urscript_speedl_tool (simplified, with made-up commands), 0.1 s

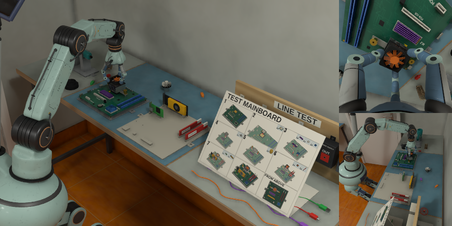R -258 1069 1969, -3 100 -2, -70 0 71, 59, tips 0 -36 146, 33 19 147, -34 19 146. Base. Camera 1148, 0 54 84, 100 0 0

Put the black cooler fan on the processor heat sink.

speedl(in_tool([-0.005, 0.007, 0.024, 0.00, 0.00, 0.00]), a=5)
rq_move(176)
set_thumb([0.000, 0.000, 0.000])
set_index([0.000, 0.000, 0.000])
set_middle([0.000, 0.000, 0.000])
set_base([0.000, 0.000, 0.00])
